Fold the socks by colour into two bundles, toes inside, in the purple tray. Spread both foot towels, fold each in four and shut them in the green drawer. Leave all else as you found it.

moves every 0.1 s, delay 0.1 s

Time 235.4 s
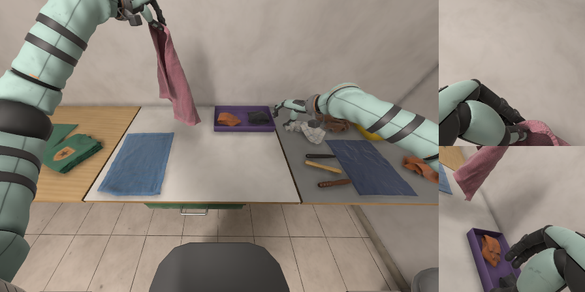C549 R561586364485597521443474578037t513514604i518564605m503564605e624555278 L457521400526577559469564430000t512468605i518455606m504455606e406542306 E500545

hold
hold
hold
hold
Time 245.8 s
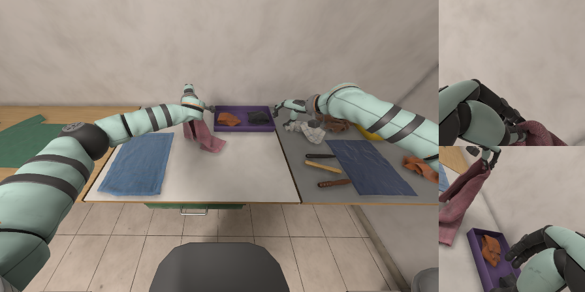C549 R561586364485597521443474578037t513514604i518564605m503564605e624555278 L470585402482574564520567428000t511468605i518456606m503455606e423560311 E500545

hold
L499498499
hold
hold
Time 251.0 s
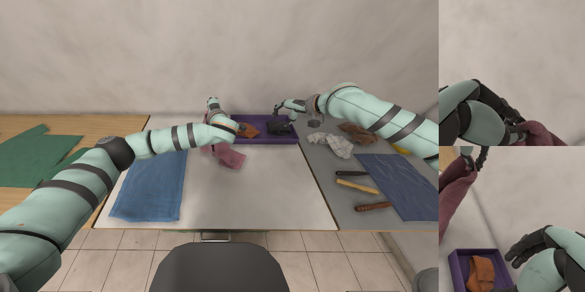C549 R560587364485597520445475580037t513514604i518564605m503564605e623555278 L495584376484575565518567428000t511468605i518456606m503455606e434570311 E500545

R487509493498507498500t500501500i500498500m500498500 L492495502500511500500
R486511493498508498500t500505500i500497500m500498500 L491495503500513500500
R485512492497509498500t501518495i499488497m500493498 L490494504501514500500
R485513491497509498500t500505500i500497500m500498500 L490494504500515500500e472478497
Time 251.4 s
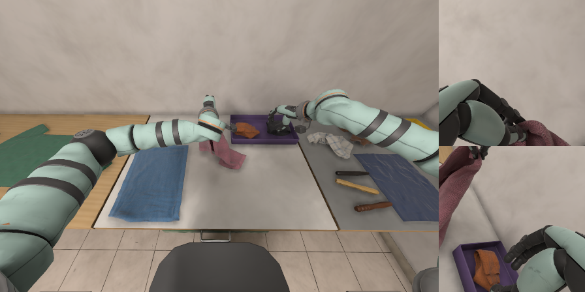C549 R555592361490598518455480587025t513522604i518558605m503560605e622557281 L492582378496574567504567426000t511468605i518455606m503455606e423563310 E500545

R485513492497510498500t500496501i500502501m500500501 L490495503500515500500e472478495
R484514492497510498500m500503501 L491494503500515499500e475481494
R483514492497510499500 L491495504500515499500e477483493
R483515493497511499500 L490495504500515500500
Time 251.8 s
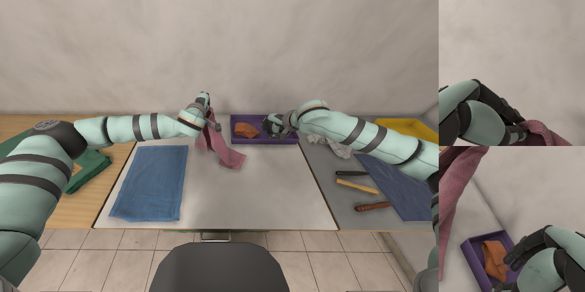C549 R548599358495599515468485593028t513519604i518560605m503560605e618562285 L489581380512574566487567427000t512468605i518455606m503455606e411554308 E500545

R482515493497511499500i500501500 L490495504500515500500
R481515493497511499500 L491495504500515500500
R479516493498512499500 L491496504500515500500
R477518494498512500500 L491496504500515499500
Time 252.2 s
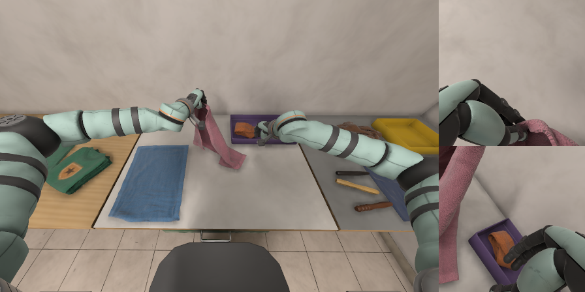C549 R540607355499599511485489598030t513518605i518561605m503561605e610568291 L486580383526574562471567432000t512468605i518455606m503455606e403549304 E500545

R477518494498512500500 L491496504500515499500
R477519494498513500500 L492496503500515500500
R477517494498512500500 L492496503500515500500
R479516494498511500500 L492496503500514500500
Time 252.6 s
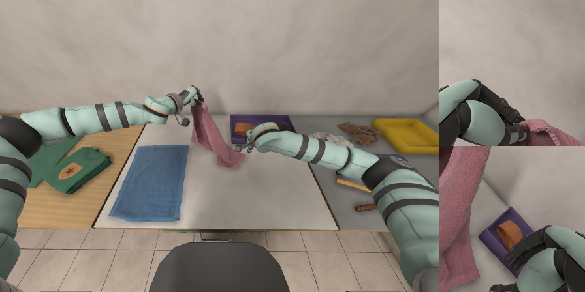C549 R530616353500600508504492600030t513518605i518561605m503561605e598576297 L483578385539574555456567440000t513468605i518455606m503455606e399547301 E500545

R482515495498510500500 L493496503500512500500
R485512495498508500500 L495497502500510500500
R491506496499505500500 L498497500500506500500
R498501498
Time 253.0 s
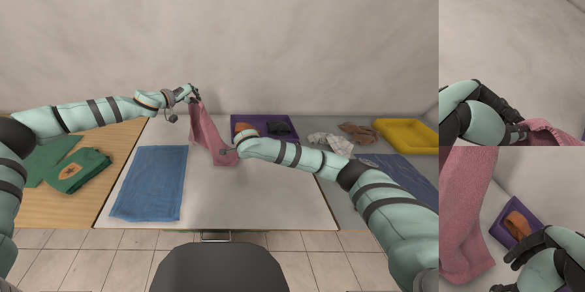C549 R524621352501600505516495599030t513518605i518561605m503561605e590581299 L480578386546574548448567447000t513468605i518455606m503455606e398547300 E500545

hold
hold
hold
hold
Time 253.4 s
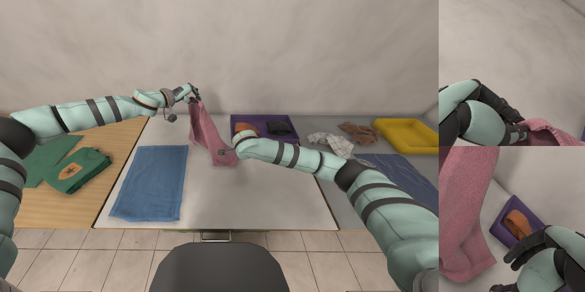C549 R524621352501600505516495599030t513518605i518561605m503561605e590581299 L480578386546574548448567447000t513468605i518455606m503455606e398547301 E500545

L501499500
hold
hold
hold
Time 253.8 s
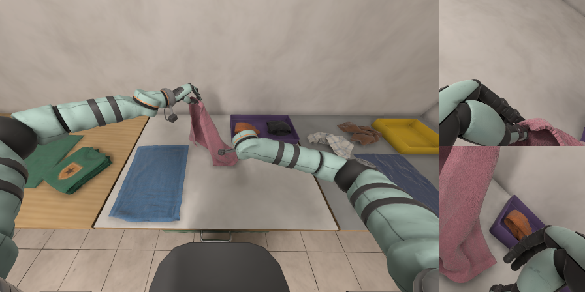C549 R524621352501600505516495599030t513518605i518561605m503561605e590581299 L481578386546574548448567447000t513468605i518455606m503455606e399547301 E500545

L501498498
hold
hold
hold
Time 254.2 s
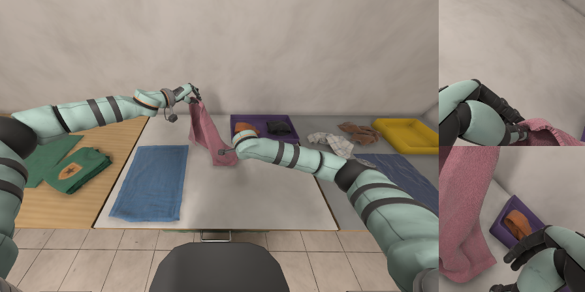C549 R524621352501600505516495599030t513518605i518561605m503561605e590581299 L481578386546574548448567447000t513468605i518455606m503455606e398547301 E500545

hold
hold
hold
hold
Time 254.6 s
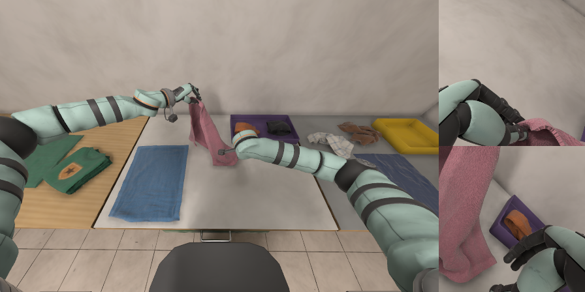C549 R524621352501600505516495599030t513518605i518561605m503561605e590581299 L481578386546574548448567447000t513468605i518455606m503455606e398547301 E500545

hold
hold
hold
hold
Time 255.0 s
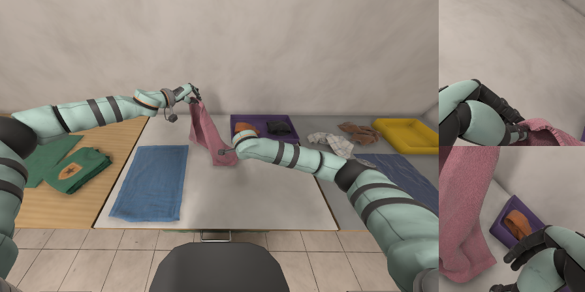C549 R524621352501600505516495599030t513518605i518561605m503561605e590581299 L481578386546574548448567447000t513468605i518455606m503455606e398547301 E500545

hold
hold
hold
hold
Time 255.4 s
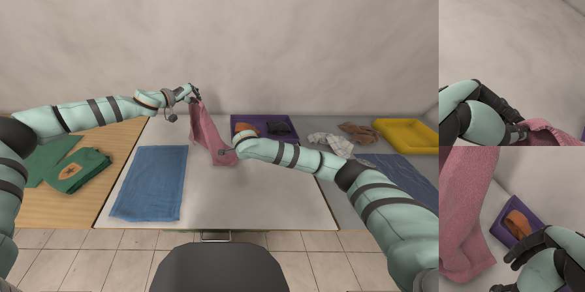C549 R524621352501600505516495599030t513518605i518561605m503561605e590581299 L481578386546574548448567447000t513468605i518455606m503455606e398547301 E500545

hold
hold
hold
hold
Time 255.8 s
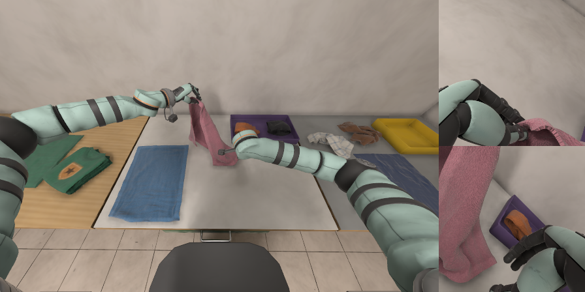C549 R524621352501600505516495599030t513518605i518561605m503561605e590581299 L481578386546574548448567447000t513468605i518455606m503455606e398547301 E500545

hold
hold
R492504501500499500500t500501500i500499500
R482509503500498500500m500499500
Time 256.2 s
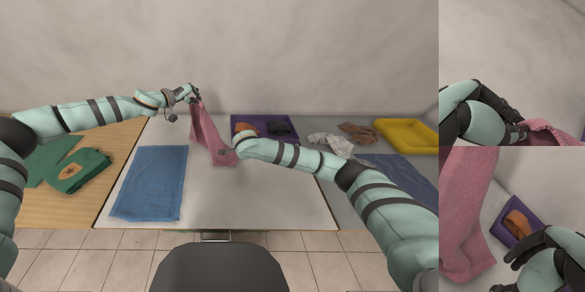C549 R522622352501600505515495599030t513518605i518561605m503561605e588582300 L481578386546574548448567447000t513468605i518455606m503455606e398547301 E500545

R477511504499498500500
R474513504499498501500
R473515505499497501500
R474515505e475501505
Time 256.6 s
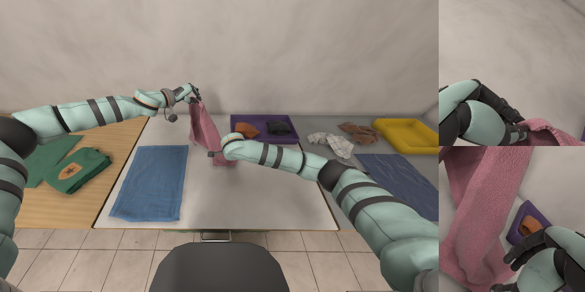C549 R511629355500600503512497599028t513519605i518560605m503560605e578585302 L481578386546574548448567447000t513468605i518455606m503455606e399547301 E500545

R477514505500498500500
R481515505499497500500
R485517506
R488517506499499501500
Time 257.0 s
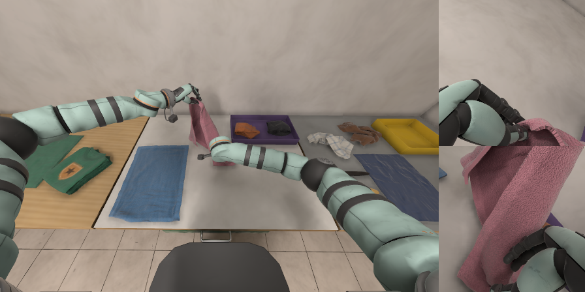C549 R502637358501600501509499600028t513519605i518560605m503560605e568586303 L481578386546574548448567447000t513468605i518455606m503455606e399547301 E500545

R490516505499499501500
R492514504
R497508502
hold
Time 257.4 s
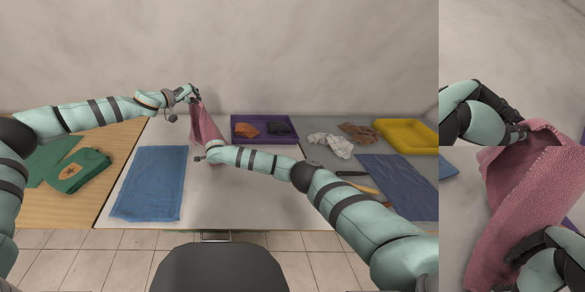C549 R498643360500600500508500600028t513519605i518560605m503560605e563587302 L481578386546574548448567447000t513468605i518455606m503455606e399547301 E500545

R501499499
hold
R501498499500499500500
hold
hold
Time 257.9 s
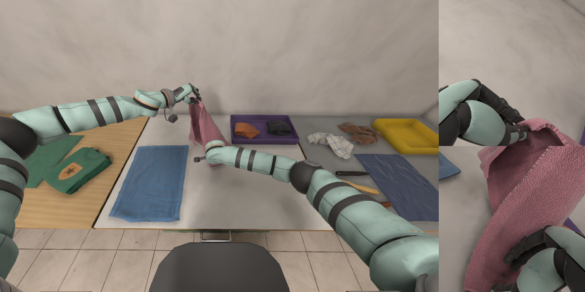C549 R498644360500600500507500600028t513519605i518560605m503560605e563587303 L481578386546574548448567447000t513468605i518455606m503455606e399547301 E500545

hold
hold
hold
hold
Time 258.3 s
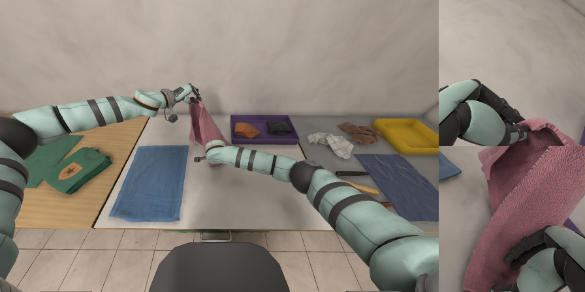C549 R498644360500600500507500600028t513519605i518560605m503560605e563587303 L481578386546574548448567447000t513468605i518455606m503455606e399547301 E500545

hold
R496499498500495500500
R492500496500489500500
R491500496500487501500
R493501496500489501500
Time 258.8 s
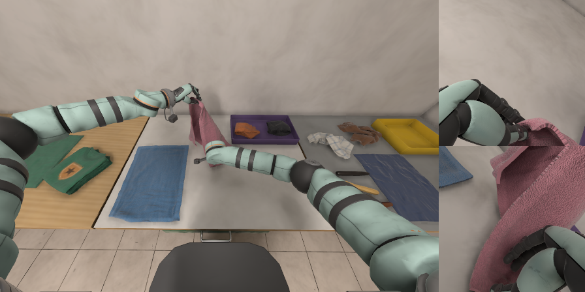C549 R495644359500600500494500600028t513519605i518560605m503560605e563586303 L481578386546574548448567447000t513468605i518455606m503455606e399547301 E500545

R496502497500493500500
R498504498500496500500
R499505499500498500500
R499505499500498500500
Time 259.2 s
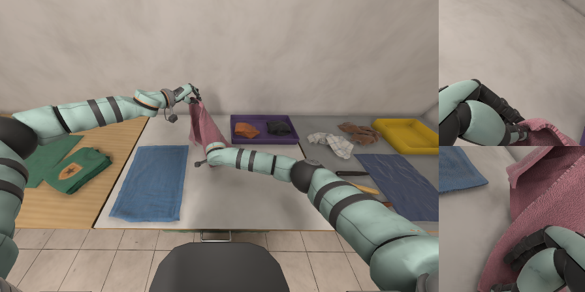C549 R494646359500600500486500599028t513519605i518560605m503560605e563587303 L481578386546574548448567447000t513468605i518455606m503455606e399547301 E500545

R500505499
R500504500
hold
R501500499
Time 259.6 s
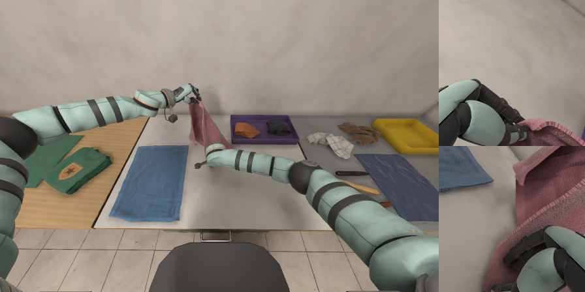C549 R493648359500600500485500599028t513519605i518559605m503560605e562587303 L481578386546574548448567447000t513468605i518455606m503455606e399547301 E500545

hold
hold
hold
hold
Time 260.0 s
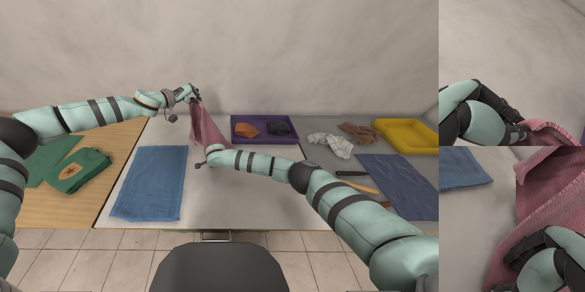C549 R493648359500600500485500599028t513519605i518559605m503560605e562587303 L481578386546574548448567447000t513468605i518455606m503455606e399548301 E500545

Ri500501500m500500501
hold
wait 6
Rt500506500i500496500m500494500
R501500500
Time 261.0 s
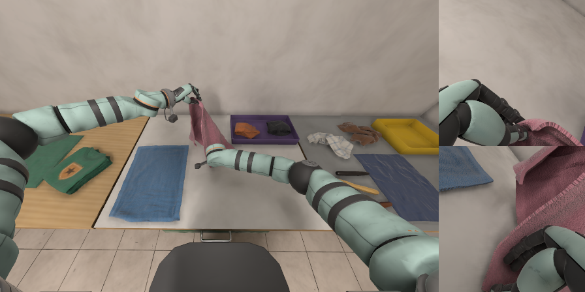C549 R493648359500600500485500599028t513519605i518559605m503559606e562587303 L481578386546574548448567447000t513468605i518455606m503455606e399547301 E500545

R501500501i500495500
R500500501t500505500i500495500m500494500
R500500501t500505500i500495500m500494500 L501498499
R501500501t500505500i500495500m500494500
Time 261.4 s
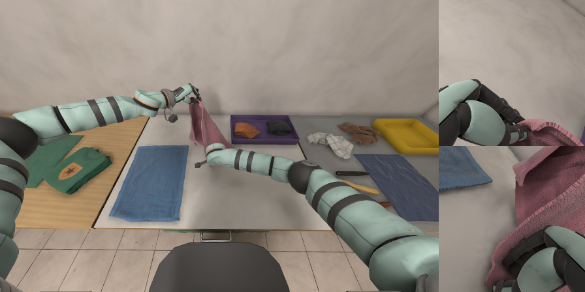C549 R493648360500600500485500599016t513525605i518554605m503553606e561587303 L481578386546574548448567447000t513468605i518455606m503455606e399548301 E500545

R501500501t500505500i500495500m500494500
R500500501t500506500i500495500m500494500
R500500501t500506500i500495500m500494500
R501500501t500506499i500495500m500494499
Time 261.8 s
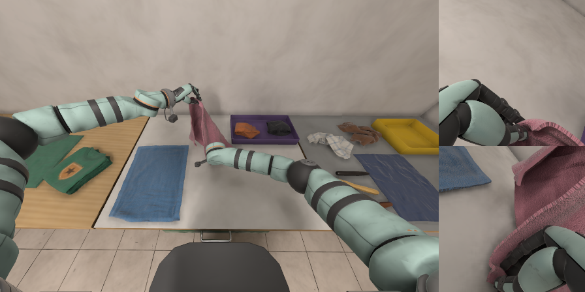C549 R493648361500600500485500599005t513530605i517548605m503546606e560587303 L481578386546574548448567447000t513468605i518455606m503455606e399548301 E500545

R501500501t500507499i500495500m500493499
R501501501t500503499i500494499m500493499
Ri500493498
Rt501507498i500497499m501497498
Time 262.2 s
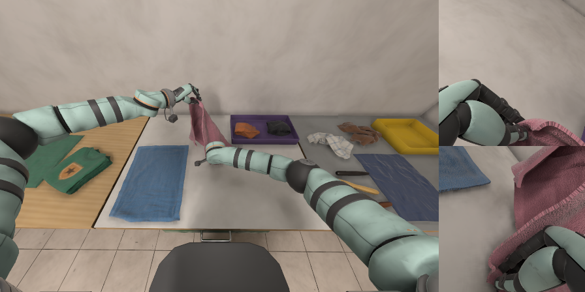C549 R493648362500600500485500599002t512528606i518544606m503542607e560586303 L481578386546574548448567447000t513468605i518455606m503455606e399548301 E500545

R501501499t502523492i499488495m501493496
Rt505537482i498479489m502489493
Rt507545472i497472483m502484490
Ri496473483
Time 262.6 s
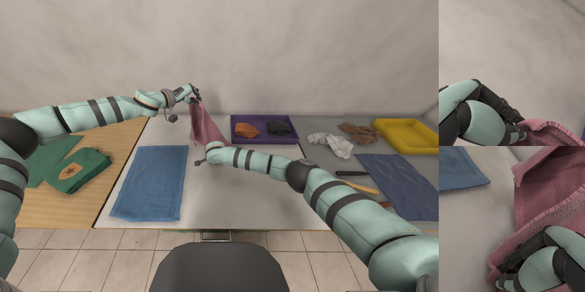C549 R493648362500600500485500599000t512530605i518543606m502541606e560586303 L481578386546574548448567447000t513468605i518455606m503455606e399548301 E500545

Rm503485490
Rt507544472i497473483
R502498499500499501500e502496502
R503494500501499501500m502485491 L501498498
R503491500502499500500
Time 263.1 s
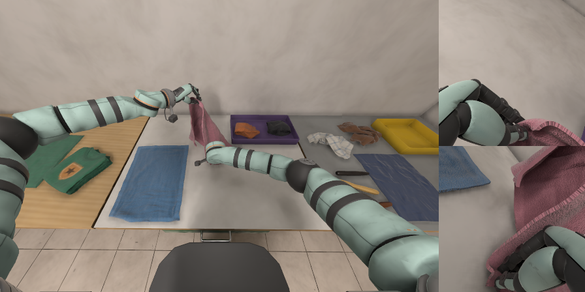C549 R493648362500600500484500599000t512530606i518542605m503541605e561585304 L481578386546574548448567447000t513468605i518455606m503455606e399548301 E500545

R503488500 L502498497
R504486500501498500500 L502497497499499499500
R503485500502498501500i497477485 L501498497
R505484499503498501500 L501498497500499500500
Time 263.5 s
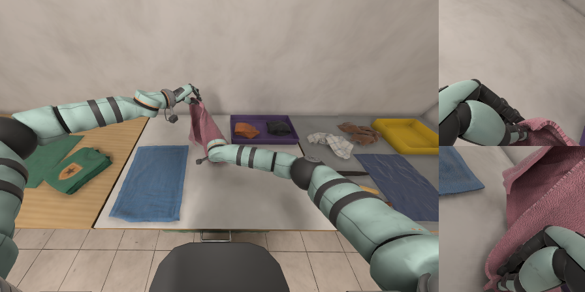C549 R494643363500600503482497598000t508529605i517538604m503543606e564584304 L481578386547574548449567446000t513468605i518455606m503455606e398547301 E500545

R509482499503497500500 L502497496500498501500
R513479499504496501500 L502496495500498500500
R517476498504496502500 L502495494500497500500
R521474498505496502500 L502494493500496501500
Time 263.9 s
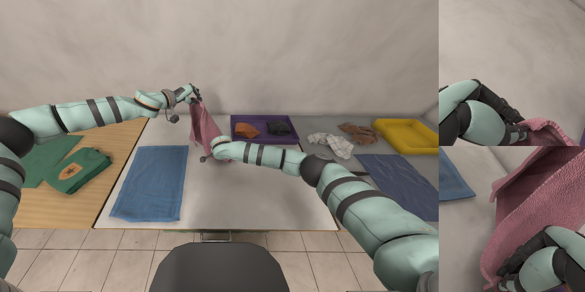C549 R498635363498600508477491597000t508530605i517538604m503543606e574581305 L481577384545574549451567444000t513468605i518455606m503455606e398546300 E500545

R525473499506495501500e532486499 L502493492500496501500
R527471499507495502500e534484498 L503492492500496500500
R528470498507495502500 L502492492500496500500
R530469499507494502500 L502491492500496500500
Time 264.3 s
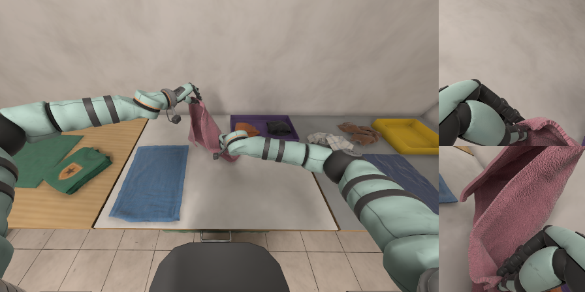C549 R509623363494598518471481594000t508530605i517537604m503543606e589575303 L482575381541575552454566441000t513468605i518455606m503455606e397542299 E500545

R531468499507494503500 L502490491500496500500e500488499
R531468498507494503500 L502491491499495501500e500488499
R531468499507495503500 L502491491499495501500e500491499
R529469499506495503500m502482489 L502491491500496500500e500492499
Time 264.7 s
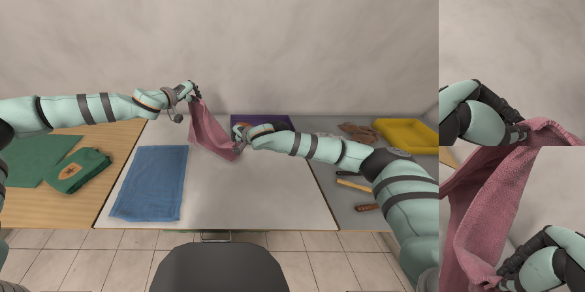C549 R522609363488595528463470588000t508530605i517537604m503543607e605567296 L482571378537576554458566437000t513468605i518455606m503455606e396538299 E500545

R528469499506495503500 L501491492500496500500
R527470499506495503500 L501492492500496500500
R526468500506496503500 L501491491500496500500
R527467501507496503500 L502491491499496500500
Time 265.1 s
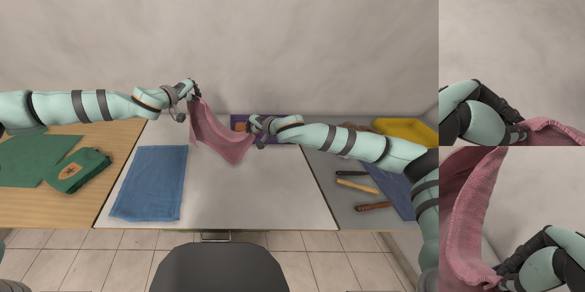C549 R534595363482592536459460582000t509530605i517537604m503543607e616557288 L482568375534575556462566435000t513468605i518455606m503455606e396535298 E500545

R528467502507496504500 L502491491499496500500
R529467502506495504500 L501490490500496501500
R529466502507495504500 L501490490500496501500
R528466502507496504500 L501490490500495500500
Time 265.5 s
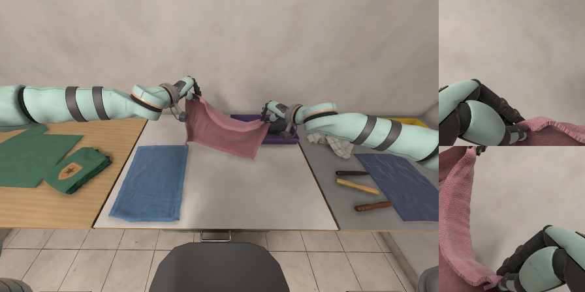C549 R547581364474586543456450574000t509530605i517537604m503543607e625547278 L483564371530576558465565432000t512468605i518455606m503455606e396531298 E500545

R527467503506496504500 L501490491500495500500
R525469503505496504500 L501491491500496500500
R523471502505497504500e502465486 L500492492500497500500
R519475502505497503500 L500493493499497500500
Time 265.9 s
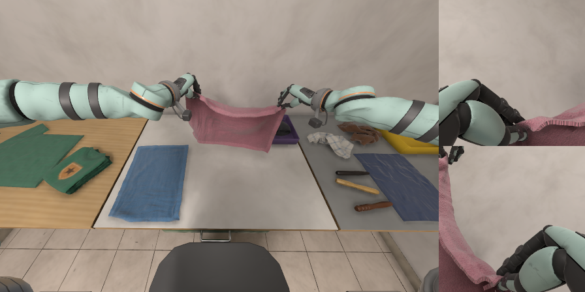C549 R558567366467581549455441567000t509530605i517537604m503544607e627534271 L483561368526576559470565430000t512468605i518455606m503455606e397529298 E500545

R515480502504498502500 L500493494
R512484501503499502500 L500494495500498500500
R507490499
L499498498
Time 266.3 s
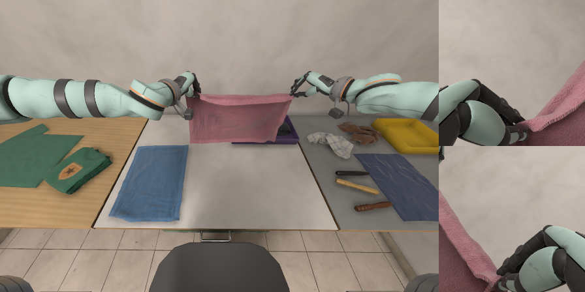C549 R565559367462576552456435562000t509530605i517537604m503544607e625521268 L484559366524577560472564428000t512468605i518455606m503455606e397528298 E500545

hold
hold
hold
hold
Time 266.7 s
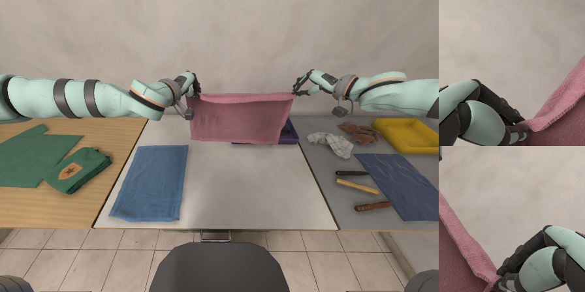C549 R565559367462577552456436562000t509530605i517538604m503544607e625521268 L484559366524577560472564428000t512468605i518455606m503455606e397528298 E500545

R498498498 L498498498
R497498498 L497498498
hold
hold
